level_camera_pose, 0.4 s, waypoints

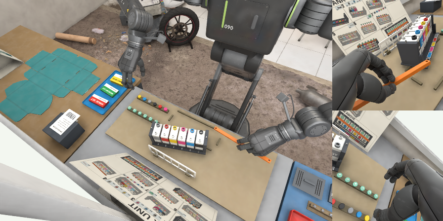R -165 568 539, 0 100 0, -55 0 -84, 64, tips 15 7 124, 24 86 126, 7 87 126, -10 41 65, -21 39 60. L 227 669 294, -38 89 23, 83 22 51, 3, tips 16 -37 124, 23 -53 124, 6 -57 125, -10 -43 56, -22 -42 51. Base. Camera 772, -7 83 56, 100 8 0
R459642385500600500445500416064t500500500i500500500m500500500r500500500l500500500 L557667324462589523583522551003t500500500i500500500m500500500r500500500l500500500 B500500500

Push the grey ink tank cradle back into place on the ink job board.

L559670319463589526586522546000t497492497m500508496
